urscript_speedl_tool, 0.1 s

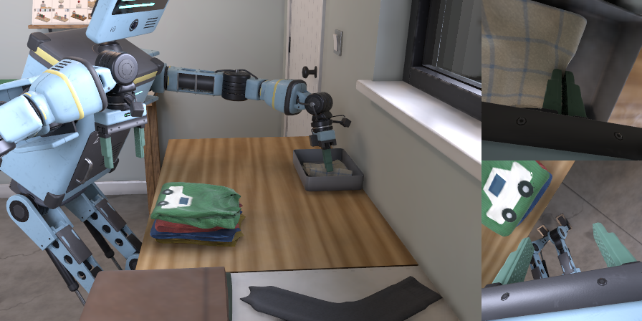R -271 382 1014, -1 100 0, -62 -1 -78, 79. L 281 560 1388, 17 95 -26, 5 -27 -96, 3. Base. Camera 602, 0 36 93, 100 0 0

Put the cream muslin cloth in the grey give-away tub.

speedl(in_tool([0.000, 0.000, 0.000, 0.00, 0.00, 0.00]), a=5) # right
rq_move(73) # right
speedl(in_tool([-0.006, 0.016, 0.032, 0.00, 0.00, 0.00]), a=5) # left
rq_move(244) # left
set_base([0.000, 0.000, 0.00])
